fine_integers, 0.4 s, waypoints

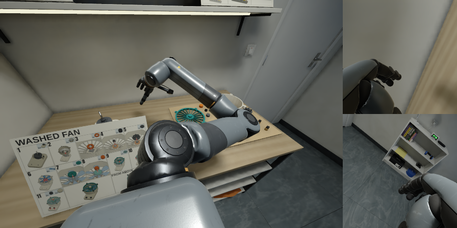R 436 -268 267, 0 0 -100, 100 1 0, 96, tips 17 -13 122, 29 106 123, 6 107 125, -18 107 121. L 52 648 237, -52 21 -83, -16 -98 -14, 96, tips 17 13 122, 29 -106 123, 6 -107 125, -18 -107 121. Base. Head 76 40. Camera 71 82 553, 19 75 -64, 97 -24 0
43572,-26792,26676,-22130,-22251,58,9600,1690,-1273,12193,2906,10599,12349,560,10702,12461,-1797,10682,12107,5167,64813,23736,-28367,1679,8198,9600,1694,1270,12194,2906,-10600,12348,560,-10692,12459,-1799,-10701,12100,0,0,0,13271,6905

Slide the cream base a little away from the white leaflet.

43550,-26744,26695,-22139,-22257,75,9600,1682,-1267,12195,2905,10593,12351,560,10697,12462,-1797,10676,12109,-8515,66061,18784,-29453,-1357,11883,9600,1693,1270,12194,2906,-10599,12348,560,-10691,12459,-1799,-10702,12099,-1,1,1,13269,6905
